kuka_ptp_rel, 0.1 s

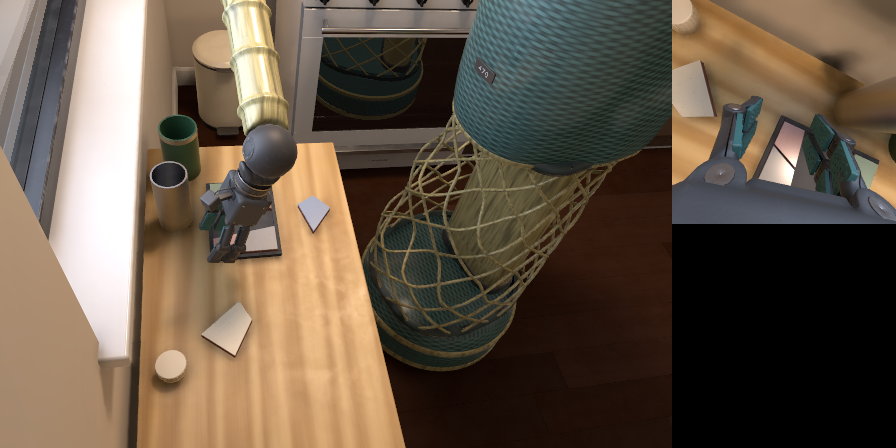R joints 98 19 70 98 70 71 92, 803 68 69, 40 -5 -91, -13 -99 0, 65. Torso joints 674. Camera 976 651 925, -36 -49 -79, -88 45 12

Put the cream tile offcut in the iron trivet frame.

PTP_REL {A1 0.05, A2 -1.40, A3 -0.28, A4 -0.66, A5 -2.72, A6 -2.74, A7 -2.87}
GRIP(75.5)
